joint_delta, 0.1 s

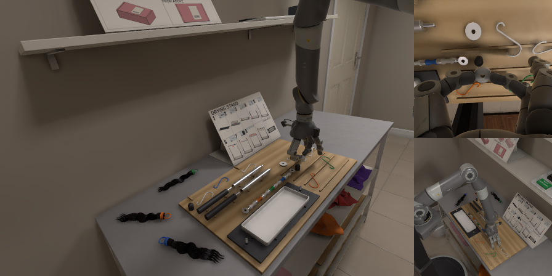R joints 27 61 -19 107 47 24 21, 412 -342 75, 0 -1 -100, -43 -90 1, 26, tips 0 -26 158, 30 95 176, 0 23 159, -30 95 176. Torso joints 991. Base. Camera 314 541 588, 49 -76 -42, -86 -49 -12

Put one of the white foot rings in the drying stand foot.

R448492488558616484653486t500505498i500500499m500494497r500500500 B500500500
